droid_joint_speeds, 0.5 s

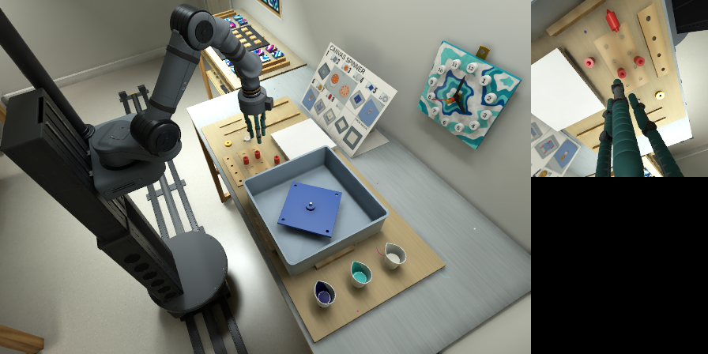R joints 40 -60 37 111 -10 37 86, 512 14 940, 0 0 -100, -97 -25 0, 37. Torso joints 829. Base. Camera 228 -807 1737, 21 60 -77, 90 -43 -9

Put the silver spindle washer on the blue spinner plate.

[-0.31, -0.12, 0.25, -0.13, 0.04, -0.15, -0.02, 0.71, 0.000, 0.000, 0.000, 0.000]
